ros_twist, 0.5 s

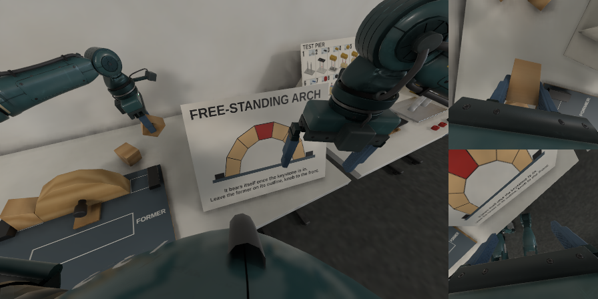R 327 -154 208, 0 0 -100, 0 -100 0, 110. L 532 302 114, 13 -18 -98, -85 -53 -1, 49. Base. Camera 110 8 453, 69 7 -72, 9 -100 0

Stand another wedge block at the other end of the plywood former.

right_twist: {linear: {x: 0.000, y: 0.000, z: 0.000}, angular: {x: 0.00, y: 0.00, z: 0.00}}
right_gripper: {position: 0.110}
left_twist: {linear: {x: -0.254, y: -0.005, z: -0.038}, angular: {x: 1.01, y: 0.59, z: -0.04}}
left_gripper: {position: 0.040}
cmd_vel: {linear: {x: 0.000, y: 0.000}, angular: {z: 0.000}}
